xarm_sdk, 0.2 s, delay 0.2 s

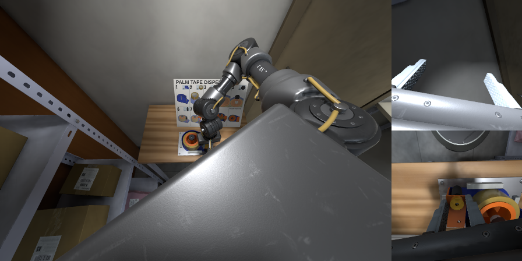R 302 -260 84, 0 0 -100, 39 92 0, 32. L 425 -267 1018, 45 -89 -2, -72 -35 -60, 110. Base. Head -36 60. Camera 104 -39 750, 41 -29 -87, -59 -81 0
right.set_servo_cartesian([302.5, -260.1, 83.5, 180.0, 0.2, 157.0])
right.set_gripper_position(250)
left.set_servo_cartesian([425.5, -267.2, 1018.0, -91.5, -53.1, -152.0])
left.set_gripper_position(850)
base.move(0.0, 0.0, 0.0)
head.move(-35.9, 59.9)

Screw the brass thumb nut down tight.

right.set_servo_cartesian([302.6, -260.3, 83.4, 179.9, 0.2, 163.9])
left.set_servo_cartesian([425.6, -267.2, 1018.1, -91.5, -53.1, -152.0])
base.move(0.0, -0.1, 0.0)
